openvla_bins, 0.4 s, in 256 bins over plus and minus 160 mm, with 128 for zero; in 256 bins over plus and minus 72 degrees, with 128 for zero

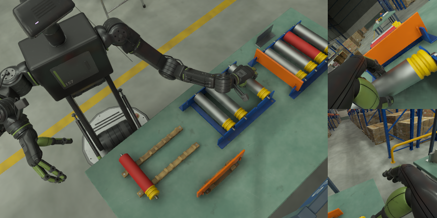R -295 149 878, 80 32 50, 0 84 -54, 96, tips 15 -12 123, 21 106 124, 4 106 125, -13 107 122, -28 104 102. L 394 -131 1367, 36 20 91, -67 73 11, 43, tips 16 -18 124, 24 -76 125, 7 -76 125, -10 -43 56, -22 -42 51. Base. Camera 1240, -9 -46 -88

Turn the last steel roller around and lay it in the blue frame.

128 128 128 128 128 128 255 128 128 128 128 128 128 128 128 128 128 128 128 128 128 128 128 129 130 128 128 128 140 126 165 139 130 108 132 129 108 133 128 128 128 128 128 128 128 128 128
